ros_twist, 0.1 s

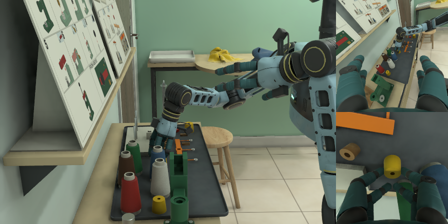R 543 -140 43, 36 6 -93, -17 98 0, 29, tips 18 -22 131, 19 23 131, -19 10 127, -19 -9 127. L 333 230 383, 48 -77 -42, -87 -39 -29, 112, tips 19 66 131, 19 -66 131, -19 -66 131, -19 66 131. Base. Camera 519 1091 621, -1 -94 -33, -100 2 -2

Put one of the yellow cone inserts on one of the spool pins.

right_twist: {linear: {x: 0.006, y: -0.026, z: 0.114}, angular: {x: -0.01, y: 0.01, z: -0.09}}
right_gripper: {position: 0.014}
right_thumb: {thumb_x: 0.000, thumb_y: 0.000, thumb_z: 0.000}
right_index: {index_x: 0.000, index_y: 0.000, index_z: 0.000}
right_middle: {middle_x: 0.000, middle_y: 0.000, middle_z: 0.000}
right_ring: {ring_x: 0.000, ring_y: 0.000, ring_z: 0.000}
left_twist: {linear: {x: 0.000, y: 0.000, z: 0.000}, angular: {x: 0.00, y: 0.00, z: 0.00}}
left_gripper: {position: 0.112}
left_thumb: {thumb_x: 0.000, thumb_y: 0.000, thumb_z: 0.000}
left_index: {index_x: 0.000, index_y: 0.000, index_z: 0.000}
left_middle: {middle_x: 0.000, middle_y: 0.000, middle_z: 0.000}
left_ring: {ring_x: 0.000, ring_y: 0.000, ring_z: 0.000}
cmd_vel: {linear: {x: 0.000, y: 0.000}, angular: {z: 0.00}}
